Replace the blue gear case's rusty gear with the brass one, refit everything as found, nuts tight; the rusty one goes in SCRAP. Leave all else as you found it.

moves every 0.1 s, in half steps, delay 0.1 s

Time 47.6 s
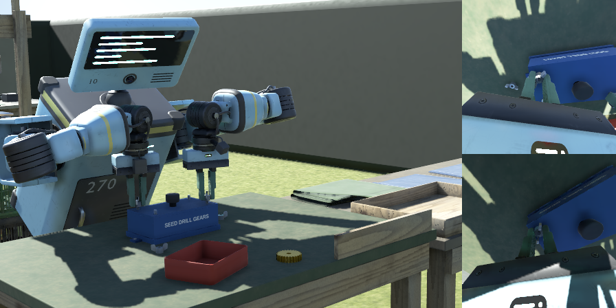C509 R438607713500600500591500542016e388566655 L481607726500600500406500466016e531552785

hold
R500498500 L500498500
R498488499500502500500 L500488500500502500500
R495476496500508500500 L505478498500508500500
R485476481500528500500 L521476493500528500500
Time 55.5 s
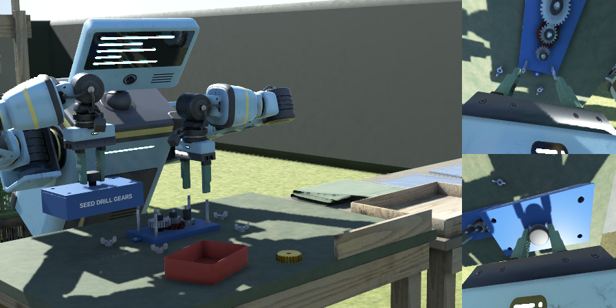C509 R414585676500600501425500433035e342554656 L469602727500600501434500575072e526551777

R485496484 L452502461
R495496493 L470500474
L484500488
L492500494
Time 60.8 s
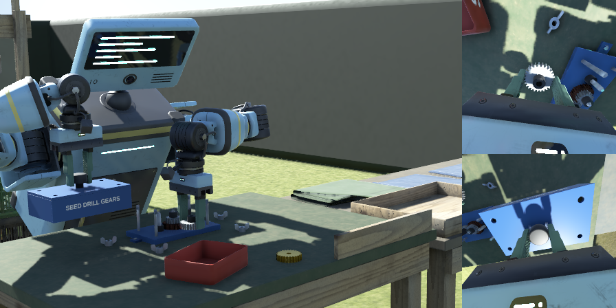C509 R411585673500600501425500434035e339555657 L473619688500600501434499575052e512564756

L499538502e501514498
L499522502
L499512502
L499510502
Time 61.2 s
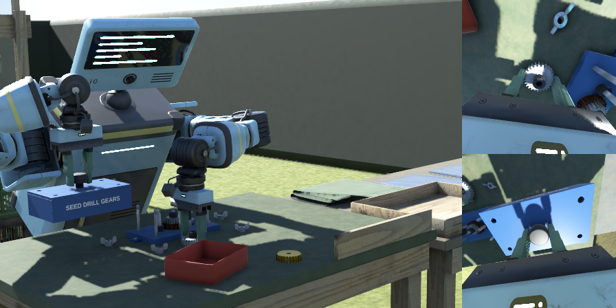C509 R411585673500600500425500434035e339555657 L473626689500600500434500575052e512566756

L500504500
hold
hold
L500502500
L500504500
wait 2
L499504502500500500511
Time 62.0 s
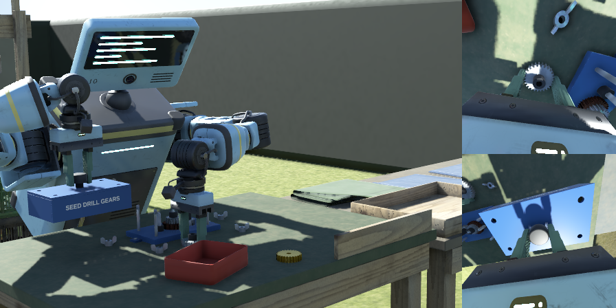C509 R411585673500600500425500434035e339555657 L473627689500600500434500575052e512567756

L499502502500500500516
hold
L502494501
L502482501
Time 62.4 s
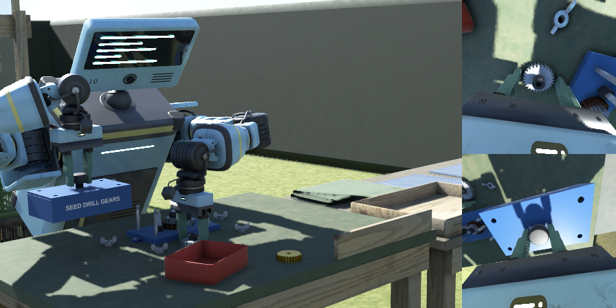C509 R411585673500600501425500434035e339555657 L473627689500600500434500575068e512567756

L500464500
L498436504
Re500500500 L496416509500500500488e498452508
L490418522
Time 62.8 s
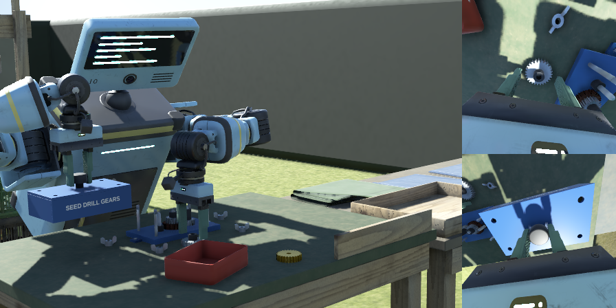C509 R411585673500600501425500434035e339555657 L473619689500600500434500575068e512563756

L483434534
L477460553
L469482569
L461494585e528486534
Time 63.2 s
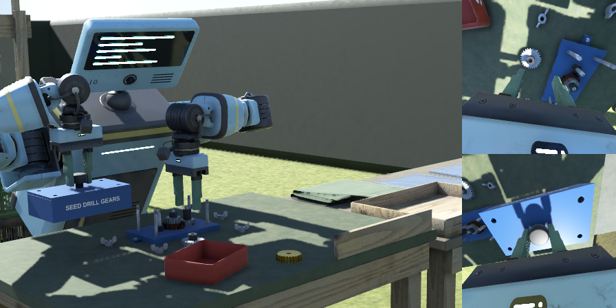C509 R411585673500600501425500434035e339555657 L468604698500600500434500575056e515554762

L458502591e525484532
L463516582
L469530563
L483548536
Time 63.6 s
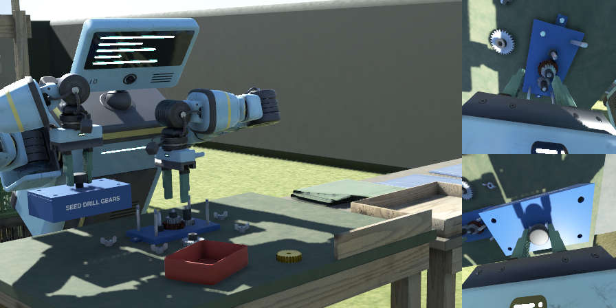C509 R411585673500600500425500434035e339555657 L460606716500600500434500575056e520553767

L493560514
L497554505
L499540502500500500500
L500522500
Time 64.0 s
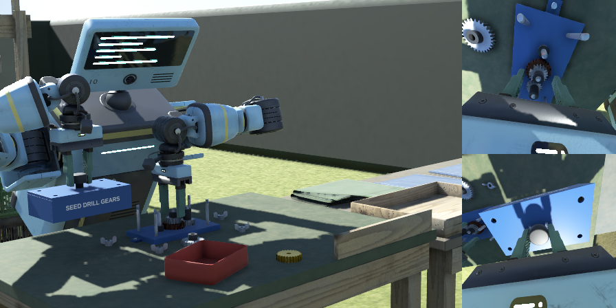C509 R411585673500600501425500434035e339555657 L458617720500600500434500575056e521560766

L500510500
hold
hold
L500500500500500500460
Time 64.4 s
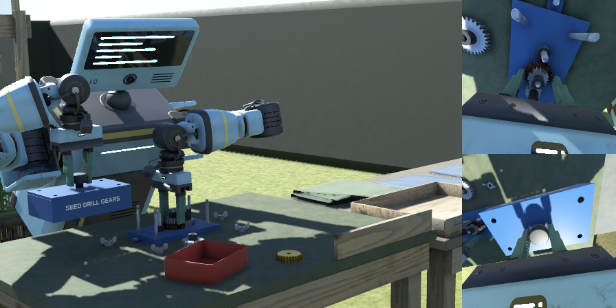C509 R411585673500600500425500434035e339555657 L458619720500600500434500575056e521560766

L500500500500500500460
L500500500500500500460
L500500500500500500460
L499500502500500500490
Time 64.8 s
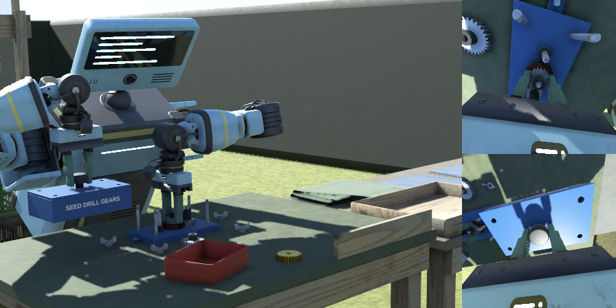C509 R411585673500600501425500434035e339555657 L459620719500600500434500575034e521560766

L499500502500500500490
L499500502500500500490
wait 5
L499486502
L499468502e496478503
Re497496501 L500446500e497464507
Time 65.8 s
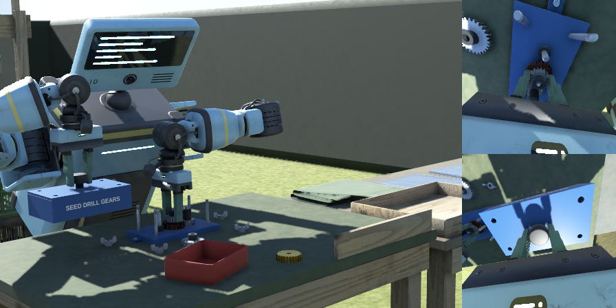C509 R411585673500600501425500434035e339555657 L459618719500600500434500575034e521560766

L503432499
L514438494
L529458485
L549478473
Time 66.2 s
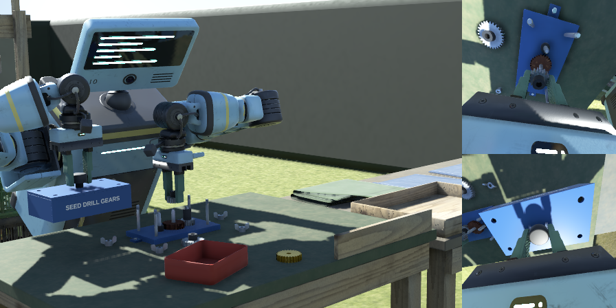C509 R411585673500600500425500434035e339555657 L461605718500600500434500575034e520553768

L565492463
L574500458e512508512
L576504457e509508509
L567518463e507516503
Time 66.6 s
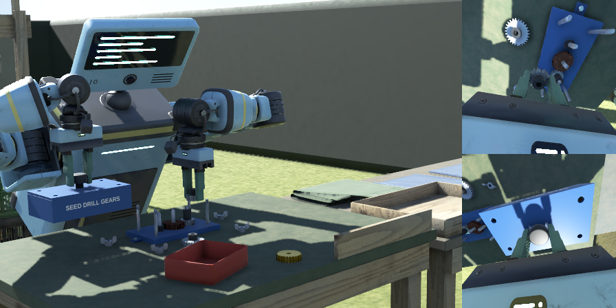C509 R411585673500600500425500434035e339555657 L477604709500600500434500575034e523554771

L552536472e508524502
L534560481e510534503
L521576488e505540498
L509576495e505538498
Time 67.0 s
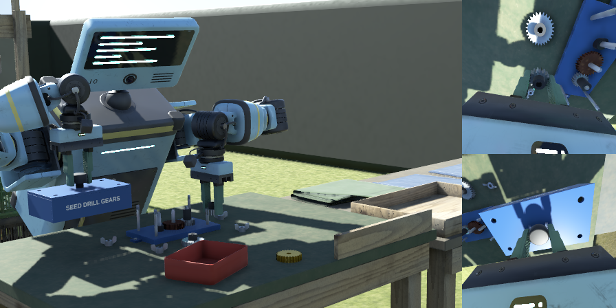C509 R411585673500600501425500434035e339555657 L485614704500600500434500575034e525559771

L503558499
L499538502
L499524502
L500514500
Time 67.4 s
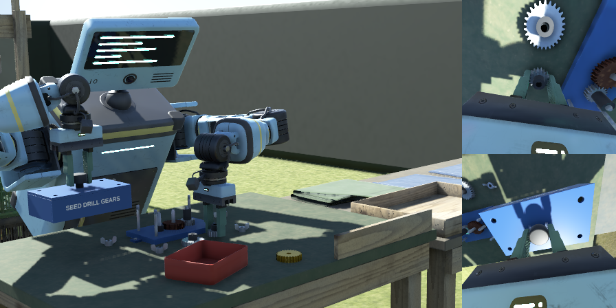C509 R411585673500600500425500434035e339555657 L486626704500600500434500575034e526567771

L500510500
L498504499
hold
hold
L499504502500500500513
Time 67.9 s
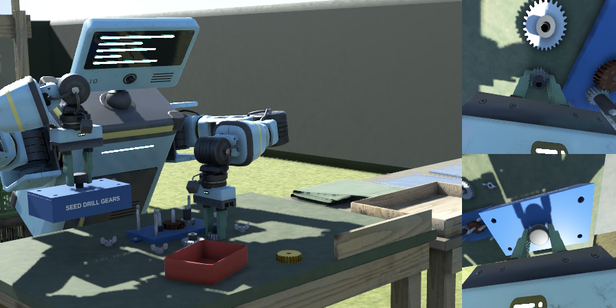C509 R411585673500600500425500434035e339555657 L486627704500600500434500575034e526567771

L499502502500500500518
hold
L500496500
L500484500
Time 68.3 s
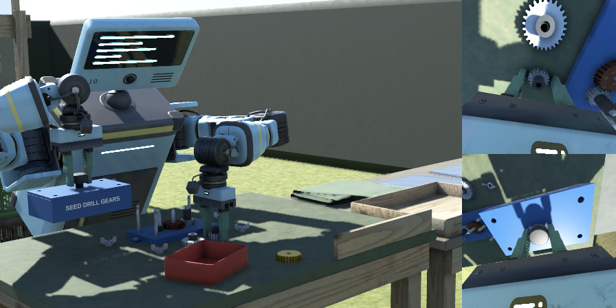C509 R411585673500600501425500434035e339555657 L486627704500600500434500575052e526567771

L500468500
L499446502
L496428505500500500520e498460504
L485422508e494454504
